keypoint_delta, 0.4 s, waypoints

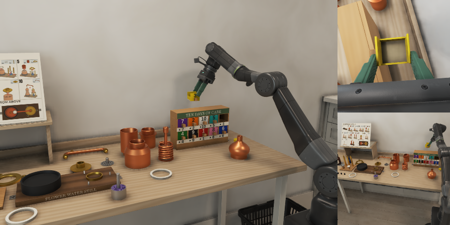R 145 255 1524, -49 87 -11, -22 0 98, 56. Base. Camera 506, 0 23 97, 100 0 0

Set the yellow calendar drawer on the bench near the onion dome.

R543440430505500499500500488 B500500500
